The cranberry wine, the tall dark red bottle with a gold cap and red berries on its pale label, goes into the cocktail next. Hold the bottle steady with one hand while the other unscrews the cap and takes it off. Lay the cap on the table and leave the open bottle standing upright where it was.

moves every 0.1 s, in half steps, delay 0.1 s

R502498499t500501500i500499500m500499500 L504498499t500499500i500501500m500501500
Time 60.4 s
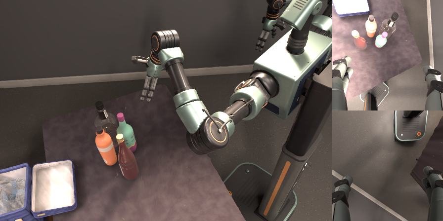C548 R619736581500600500431500428126t500425646i512574647m488574647e699672581 L469682452464590524506476597126t500575645i512426647m488426647e518670376

R498498501498500501500t500509500i500491500m500491500 L503504501501500497500t500491500i500509500m500509500
R492500503495502504500t500512500i500488500m500488500 L504512505500502494500t500488500i500512500m500512500
R482500508489504510500t500511500i500489500m500489500 L504526513502502487500t500489500i500511500m500511500
R466502518482506515500t500508499i500490499m500490499 L510542522503504478500t500495501i500501500m500501500
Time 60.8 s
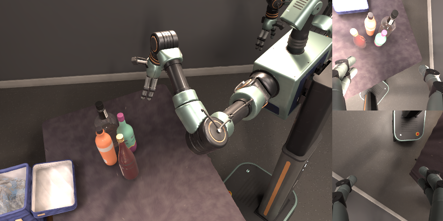C548 R618736581499600498430497429112t500435646i512564647m488564647e698668581 L469684453467591525506476597112t500565646i512436647m488436647e517671376

R455502528477508520500t500507500i500489500m500489500 L513558532504504469500t500487502i500510502m500510502
R443502532476510523500t500506500i500489500m500489500 L513570533503504465500t500501500i500503500m500503500
R437504532475510527500t500506500i500488500m500488500 L516576535504506463500t500501498
R437506534475512527500t500507500i500489500m500489500 L522576533506504462500t500503499
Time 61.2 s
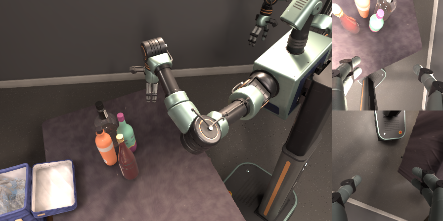C548 R607737587483597481428475436091t500443646i512551647m488551647e693660581 L472698460490595528503472596099t500559647i512443648m488443648e513673379

R436508530476514529500t500508500i500489500m500489500 L525576532508502461500t500484501i500511501m500511501
R434510530476516529500t500508500i500495500m500495500 L527576529506502462500t500499500i500499500m500499500
R437512527478516528500t500508500i500496500m500496500 L530576526506502462500i500498499m500498499
R439514525480516528500t500509500 L533574523506502462500e489532510
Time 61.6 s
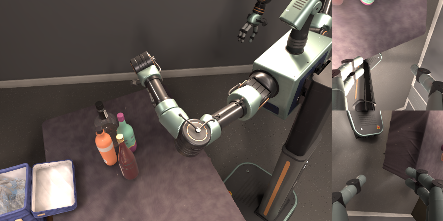C548 R592739593462586467429450450072t500452646i512541647m488541647e681651584 L477715467518593533496468595092t500554647i512445648m488445648e507681382

R441514520482518529500t500501500i500495500m500495500 L535574522509500463500e487540511
R444514517482520529500t500513498i500486498m500486498 L535574518509498463500e491542510
R449514513484524528500t500503500i500497500m500497500e479512513 L539574516509496463500e495528504
R454514509488526527500t500516498i500492499m500492499e488510508 L542572511507494464500e499504503
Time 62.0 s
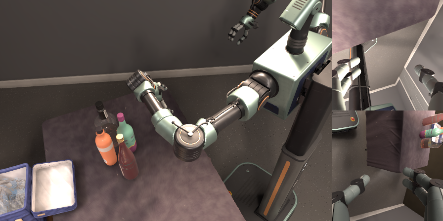C548 R578742597441571462436430468054t500461645i512533646m488533646e669651588 L485731473543582539486464592101t500560646i512441646m488441646e505690384

R463512504489528525500t500497501i500507501m500507501 L545572508507494464500e499484503
R471508501491532524500t500496500e512526511 L547572503509492463500e499504503
R484500495494534519500 L546568499509490463500e503528495
R495496491497536516500i500504500m500504500 L546564493509488465500e511558490
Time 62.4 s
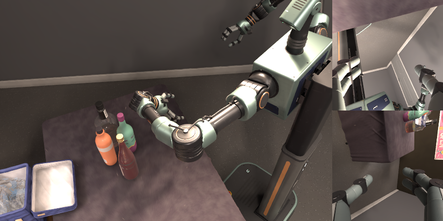C548 R570744599423557473444418487058t500462646i512537647m488537647e668656591 L494747475561564546471464589102t500560646i512441646m488441646e504691385

R500492487498538513500 L547564489509486465500e516564486
R506488485497538509500 L546562485508484466500e524566484
R505486490498534507500 L537552484506486473500
R506488494499526504500 L522534484504490480500e518534490
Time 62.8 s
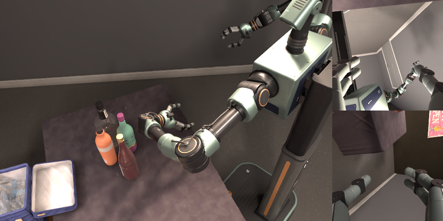C548 R569743597414550494450414503062t500460645i512539647m488539647e683668590 L503760473570544557453469582102t500560646i512441646m488441646e507703382

R506492494499518503500e540558489 L510524486502492487500
R506494492498514501500e536562488 L508520487502492487500
R506494492498514501500e533568487 L509520484502492487500
R504488494499522503500e534590482 L501528472503486482500
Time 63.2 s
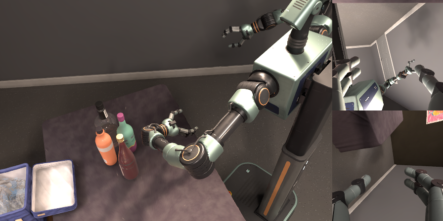C548 R570741596413549506452413511062t500460645i512539647m488539647e693681588 L506766471570534562444473578102t500560646i512441646m488441646e511710380

R505482496499530503500e529590480 L492536458502478476500
R506480504497530503500e518606477 L483534451503476478500
R502482506496520501500e504634473 L477526449503478482500
R497488503494514500500 L473520452501480485500
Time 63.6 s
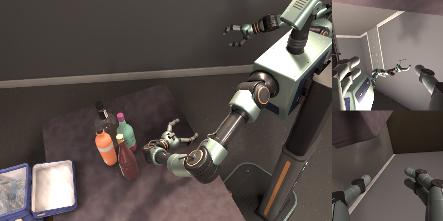C548 R570738597415548522456413521062t500460645i512539647m488539647e699700584 L503772462564522573429481568102t500560646i512441646m488441646e515714378

R492490509493510498500 L468516449499480485500
R484488516491510497500 L461514439501476485500
R477486518491508497500 L456514430501474485500
R469488521490504495500 L454512427502472487500
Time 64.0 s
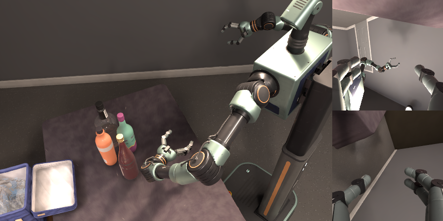C548 R567736599417550525457415530062t500460645i512539647m488539647e692731578 L495776451553515583417489555102t500560646i512441646m488441646e518714376

R464488525487502494500 L454508425503472489500
R455486528486500490500 L456504426501472489500
R443484532483500487500 L458500425501470491500
R431482534482498485500 L459500423502468493500
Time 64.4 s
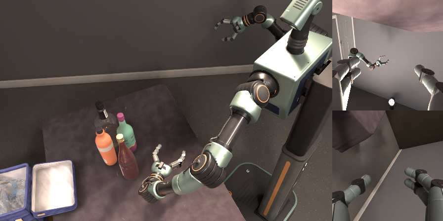C548 R558733605421557520452421538062t500460645i512539647m488539647e665752574 L485778435535511593407496536102t500560646i512441646m488441646e520716375

R417476536480498479500 L456502420503466495500
R407472537479496475500 L456500418503464495500
R403470531478496473500 L453498429503462497500
R408468527480496471500 L451498441502462499500
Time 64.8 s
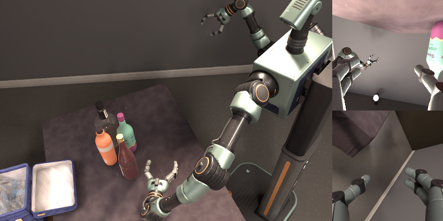C548 R540729613430571508440436547062t500460645i512539647m488539647e625750574 L474778418511509599401500511102t500560646i512441646m488441646e523717373

R417468522482498472500 L445498455503462501500
R429470515487500473500 L440498472505462503500
R439470508489500474500 L438500485505464503500
R448468503489500474500 L436502492507464502500
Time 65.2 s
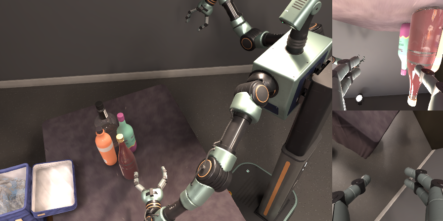C548 R522723615447585496427457552062t500460645i512539647m488539647e598727575 L460778409483506598401499483102t500560646i512441646m488441646e526721373

R457470498489500474500 L441506499507466502500
R466470492492500477500 L448508503507470502500
R477474487494500481500 L463506504505476503500
R486476484494502483500 L477504501504484501500
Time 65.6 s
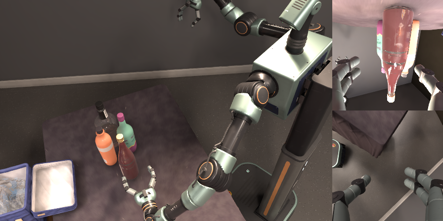C548 R512717614464592489420475554062t500460645i512539647m488539647e588703575 L447780409461501592408500461102t500560646i512441646m488441646e527727375

R495482485497502486500 L490500501502492499500
R501488489499500492500 L498498501
R503494495499500496500
hold
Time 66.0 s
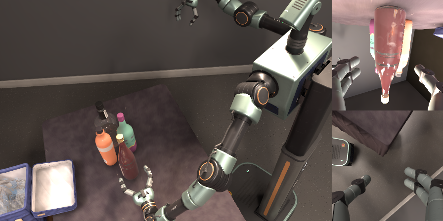C548 R511714611472595486418484555062t500460645i512539647m488539647e585688573 L444781409456500590410500456102t500560646i512441646m488441646e527729376

hold
hold
hold
R506498498
L504496501
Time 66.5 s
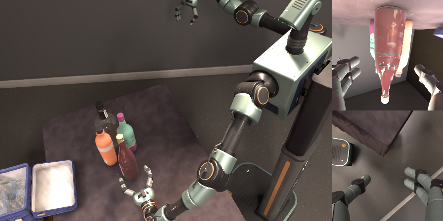C548 R510714611473595486418484555062t500460645i512539647m488539647e585686572 L444781409456500590410500456102t500560646i512441646m488441646e527729376

L506494500
L506494500
hold
hold
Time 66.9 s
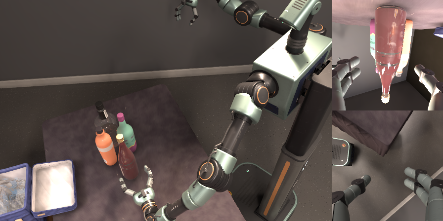C548 R511714611472595486418484555062t500460645i512539647m488539647e585687572 L445780409456500590410500456102t500560646i512441646m488441646e527728376

R504498499488540496500 L499498509
R504498499477582489500 L492500522
R504498501472598486500 L484504541
R504498501472598486500 L475508559
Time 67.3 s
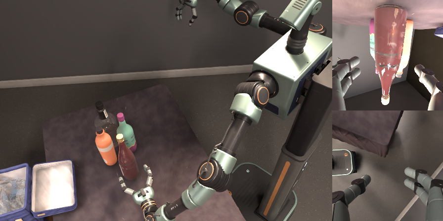C548 R510714611472595486437493577062t500460645i512539647m488539647e585687572 L444781411456500590410500456102t500560646i512441646m488441646e527729376

R506498500470600487500 L468508574
R506498498470600487500 L464506582
R504500499470600487500 L467504578
R504500499470600487500 L472502566
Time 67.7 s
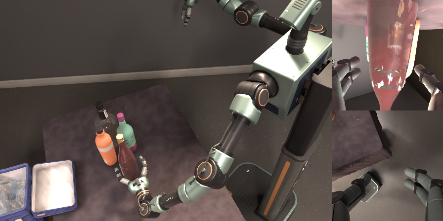C548 R511714611472595486505515599062t500460645i512539647m488539647e585687573 L436783425456499590410500456102t500560646i512441646m488441646e525734382

R506498498470602485500 L479500549
R506498498472598486500 L487498532
R506496498472600486500 L496498518
R506498498472598486500 L499496509t500495499i500505500m500505500
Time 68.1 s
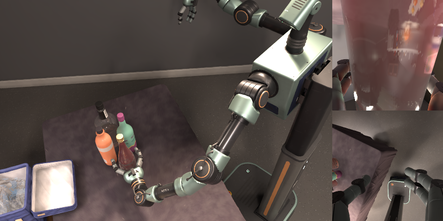C548 R510714611472595486571530564062t500460645i512539647m488539647e585687572 L431784437456500590410500456102t500560646i512441646m488441646e522739387

R506498498470600487500 Lt500494499i500506500m500506500
R506498498473592488500 Lt500495500i500506500m500506500
R506500498482558491500 Li500506500m500506500
Li500506500m500506500
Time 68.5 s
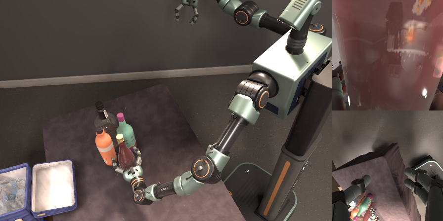C548 R510714611472595486596528496062t500460645i512539647m488539647e585687572 L430784438456500590410500456091t500555645i512446646m488446646e522739388

R506498498500504500500 Lt500499500i500506500m500506500
Lt500497500i500506500m500506500
Lt500496500i500506500m500506500
Lt500496500i500506500m500506500
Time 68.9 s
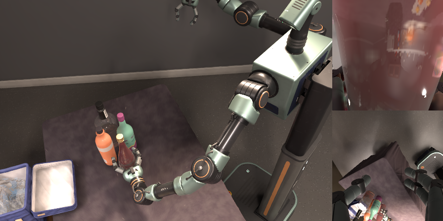C548 R510714611472595487596526486062t500460645i512539647m488539647e585687572 L430784438456500590410500456084t500553646i512453646m488453646e522739388

Lt500496500i500505500m500505500
Lt500496500i500505500m500505500
Lt500496500i500505500m500505500
Lt500496500i500505500m500505500
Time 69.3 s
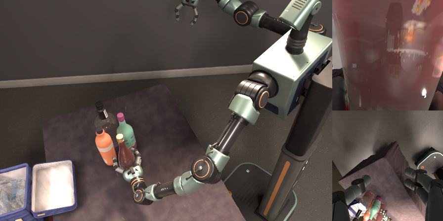C548 R510714611472595487596526486062t500460645i512539647m488539647e585687572 L430784438456500590410500456073t500549646i512459646m488459646e522739388

Lt500496500i500505500m500505500
Lt500495500i500505500m500505500
Lt500495500i500505500m500505500
Lt500495500i500505500m500505500
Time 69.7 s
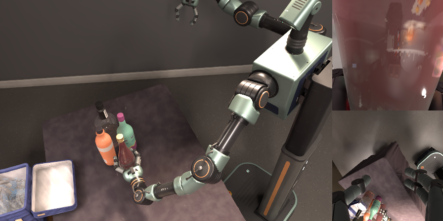C548 R510714611472595487596526486062t500460645i512539647m488539647e585687572 L430784438456500590410500456062t500544646i512464646m488464646e522739388

Lt500495500i500505500m500505500
Lt500495500i500505500m500505500
Lt500495500i500505500m500505500
Lt500495500i500505500m500505500
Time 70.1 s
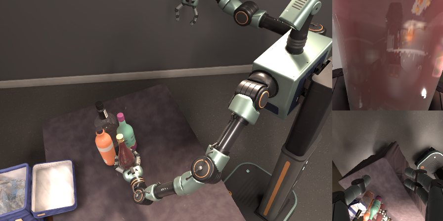C548 R510714611472595487596526486062t500460645i512539647m488539647e585687572 L430784438456500590410500456051t500538646i512470646m488470646e522739388

Lt500499500i500505500m500505500
Lt500501500i500504500m500504500
Lt500494499i500503499m500503499
Lt500493499i500501500m500501500
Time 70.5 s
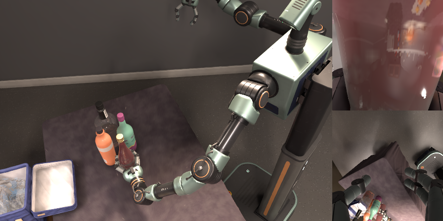C548 R510714611472595487596526486062t500460645i512539647m488539647e585687572 L430784438456500590410500456043t500535646i512475646m488475646e522739388

Lt500492499i500501500m500501500
Li500503500m500503500
Lt500495499i500505499m500505499
Lt500494499i500506499m500506499
Lt500493499
R510498499
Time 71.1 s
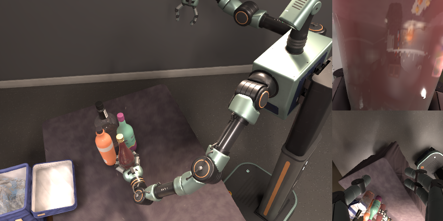C548 R510714611472595487596526486062t500460645i512539647m488539647e585687572 L430784438456500590410500456034t500530645i512478646m488478646e522739388

Lt500492498i500504499m500504499
R508498497
Lt500491498i500505499m500505499
hold
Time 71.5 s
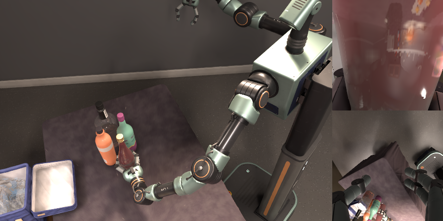C548 R511714611472595487596526486062t500460645i512539647m488539647e585689573 L430784438456500590410500456032t500528644i512480645m488480645e522739388

Lt500490498i500506499m500506499
L503492501t500489498
L503486501t500488497i500507498m500507498
L506468500
L520448502501506502500t500486496i500507498m500507498
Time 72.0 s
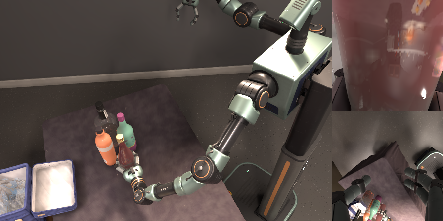C548 R511714611472595487596526486062t500460645i512539647m488539647e585689573 L430784438456500590410500456030t500528644i512481645m488481645e522738387

L551436513503516503500
L582436523507526502500t500485496i500507499m500507499
L596450535507530502500
L596470546505528503500t500483495i500508498m500508498
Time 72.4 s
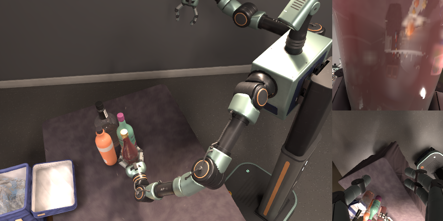C548 R511714611473595487596526486062t500460645i512539647m488539647e585689573 L439774440466496594406501465028t500527644i512482644m488482644e523727378

L590484561504526501500
L583490571504524501500t500482495i500509498m500509498
L566492583503522501500t500481494i500509498
R508498499 L550492593499518503500
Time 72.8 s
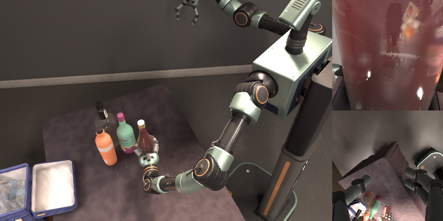C548 R511714611473595487596526486062t500460645i512539647m488539647e585689573 L458770453484490598401501484027t500527644i512483644m488483644e524722375

L537490604497514503500t500480493i500510497m500510497
L527492605495510504500
L522492609495508504500t500479493i500511497m500511497
L520492609495506504500t500478493
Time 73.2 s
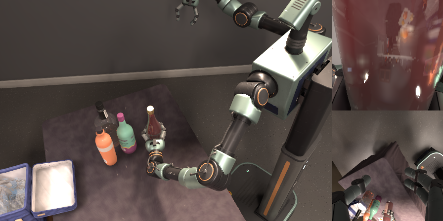C548 R511714611473595487596526486062t500460645i512539647m488539647e585689573 L466770473494488599400499494025t500526643i512484643m488484643e527734380

L517492608493506504500t500477492i500511498m500511498
L517492608
L517494608492502503500t500476491i500512497m500512497
L517494608493502504500t500475490i500513496m500513496
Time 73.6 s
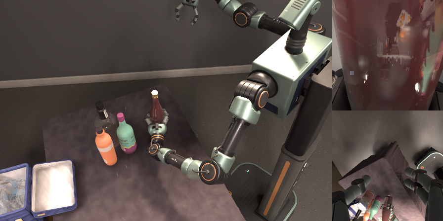C548 R511714611473595487596526486062t500460645i512539647m488539647e585689573 L470770497499489599400496499025t500526644i512484643m488484643e531750393

L518492610493500504500
L519492607493500504500t500473490i500514496m500514496
L520492609493500504500
L519492607491498505500t500472488i500514496m500514496
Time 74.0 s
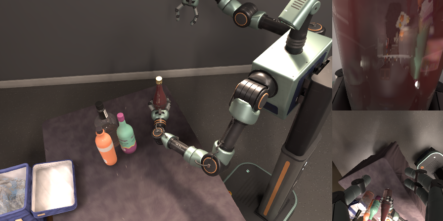C548 R511714611473595487596526486062t500460645i512539647m488539647e585689573 L473771520500491600400494500024t500526643i512484643m488485643e534762411

L521490607491498503500
L524490608491500503500
L524490610491498505500
L524490610491498505500
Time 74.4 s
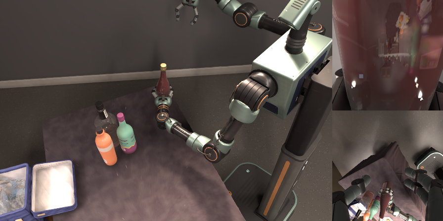C548 R511714611473595487596526486062t500460645i512539647m488539647e585689572 L477771542500494600400491500024t500526643i512485643m488485643e538768432

L525490607489498506500
R506496494 L525492607487498506500
R501496485 L529500606487496506500
R497498472499500498500 L531506604487496506500
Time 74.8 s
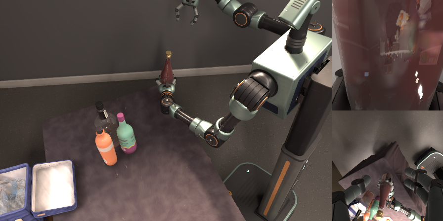C548 R511714611472595487596526486062t500460645i512539647m488539647e585689572 L481772565499500600401487499024t500526643i512485643m488485643e541767453

R487500449 L530512591487496506500
R475500426501500496500 L529512579487496504500
R464508406504500492500 L522510554489498504500
R463518403505500490500 L513500532492498503500
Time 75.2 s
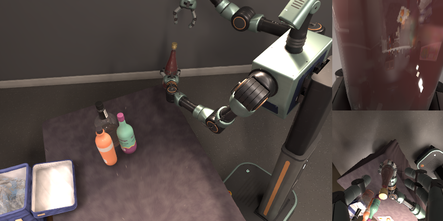C548 R507714602474596486596524486062t500460645i512539647m488539647e581693568 L487777585496507600401483498024t500526643i512485643m488485643e544763468

R467540420503500491500 L506494513
R475558445501500491500
R489554474
R496540489501500497500
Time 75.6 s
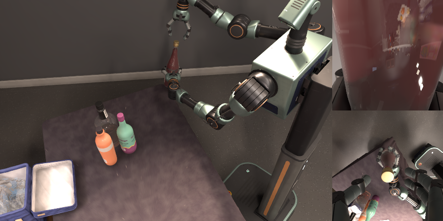C548 R499723586481598489598517486062t500460645i512539647m488539647e576697558 L488778589496508600402482497024t500526643i512485643m488485643e545762472

R503524495 L505492503494500500500
R504508494
R506502494
hold
